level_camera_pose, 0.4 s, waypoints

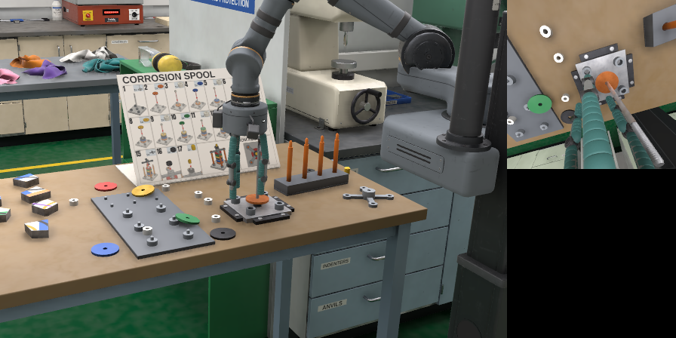R -6 536 1434, 1 100 0, 58 0 82, 64. Camera 1401, 1 32 95, 100 -3 0
R498634609501600500558500582064

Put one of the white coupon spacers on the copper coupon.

R490636601501600500518500598064
